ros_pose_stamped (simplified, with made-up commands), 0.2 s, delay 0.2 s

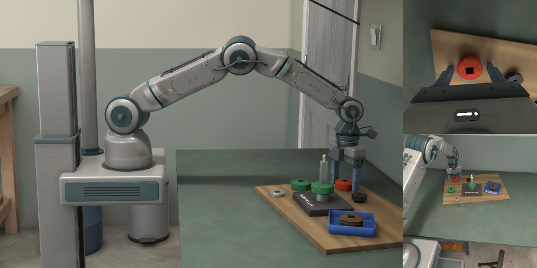R 707 -104 32, 1 0 -100, 41 -91 0, 78. Base. Camera 194 -1747 549, 5 98 -22, 100 -5 0
pose: {position: {x: 0.7068, y: -0.1040, z: 0.0321}, orientation: {x: 0.977, y: 0.212, z: 0.003, w: 0.000}}
gripper: {position: 0.0785}
base: {forward: 0.0000, left: 0.0000, turn_left: 0.000}

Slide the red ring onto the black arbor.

pose: {position: {x: 0.7068, y: -0.1040, z: 0.0314}, orientation: {x: 0.977, y: 0.212, z: 0.003, w: 0.000}}
gripper: {position: 0.0535}
